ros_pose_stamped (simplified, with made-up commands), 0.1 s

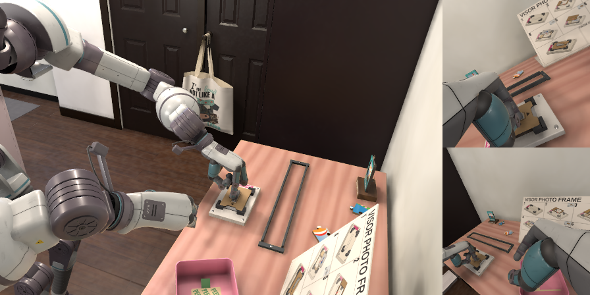R 680 -251 242, -9 66 -74, 99 12 -1, 10, tips 21 36 153, 23 79 155, 9 54 92. L 748 83 45, 23 -11 -97, -97 8 -24, 0, tips 30 -55 100, 26 -60 154, 9 -54 93. Base. Camera 878 -798 776, -16 83 -54, 97 22 4
right_pose: {position: {x: 0.6799, y: -0.2515, z: 0.2418}, orientation: {x: -0.620, y: -0.698, z: -0.235, w: 0.272}}
right_gripper: {position: 0.0100}
right_thumb: {thumb_x: 0.0209, thumb_y: 0.0363, thumb_z: 0.1528}
right_index: {index_x: 0.0232, index_y: 0.0794, index_z: 0.1545}
right_middle: {middle_x: 0.0087, middle_y: 0.0541, middle_z: 0.0925}
left_pose: {position: {x: 0.7485, y: 0.0826, z: 0.0453}, orientation: {x: -0.669, y: 0.732, z: -0.120, w: 0.046}}
left_gripper: {position: 0.0000}
left_thumb: {thumb_x: 0.0299, thumb_y: -0.0545, thumb_z: 0.0998}
left_index: {index_x: 0.0258, index_y: -0.0600, index_z: 0.1535}
left_middle: {middle_x: 0.0088, middle_y: -0.0545, middle_z: 0.0931}
base: {forward: 0.0000, left: 0.0000, turn_left: 0.000}

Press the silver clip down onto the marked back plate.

right_pose: {position: {x: 0.6799, y: -0.2513, z: 0.2425}, orientation: {x: -0.620, y: -0.698, z: -0.235, w: 0.271}}
right_gripper: {position: 0.0101}
right_thumb: {thumb_x: 0.0208, thumb_y: 0.0363, thumb_z: 0.1528}
right_index: {index_x: 0.0228, index_y: 0.0796, index_z: 0.1548}
left_pose: {position: {x: 0.7464, y: 0.0995, z: 0.0656}, orientation: {x: -0.674, y: 0.726, z: -0.130, w: 0.023}}
left_thumb: {thumb_x: 0.0299, thumb_y: -0.0547, thumb_z: 0.0998}
left_index: {index_x: 0.0257, index_y: -0.0587, index_z: 0.1530}
left_middle: {middle_x: 0.0088, middle_y: -0.0544, middle_z: 0.0930}
base: {forward: 0.0000, left: 0.0001, turn_left: 0.000}
